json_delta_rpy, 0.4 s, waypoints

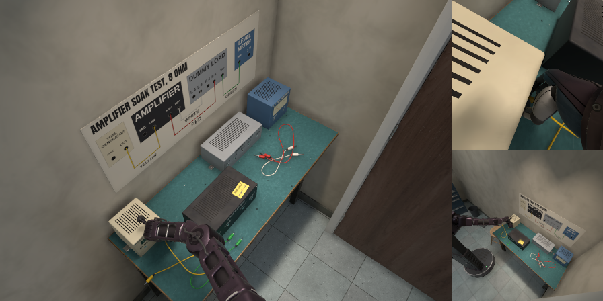R 464 -519 37, 39 17 -91, -54 -75 -37, 0, tips 13 30 89, 16 47 91, 5 37 53, -9 36 47, -18 35 43. Base. Camera 102 -61 1234, 12 -61 -78, -99 -17 -2

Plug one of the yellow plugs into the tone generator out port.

{"arm": {"position": {"x": 13.2, "y": -5.9, "z": 0.0}, "rotation": {"roll": 0.0, "pitch": -0.1, "yaw": 0.1}, "thumb": {"thumb_x": 4.0, "thumb_y": 18.4, "thumb_z": -11.4}, "index": {"index_x": 4.0, "index_y": -17.9, "index_z": -12.9}, "middle": {"middle_x": 0.0, "middle_y": 0.1, "middle_z": 0.0}, "ring": {"ring_x": -0.2, "ring_y": 0.2, "ring_z": -0.1}, "little": {"little_x": 0.3, "little_y": 0.0, "little_z": 0.0}}, "base": {"forward": 0.1, "left": 0.2, "turn_left": 0.0}}
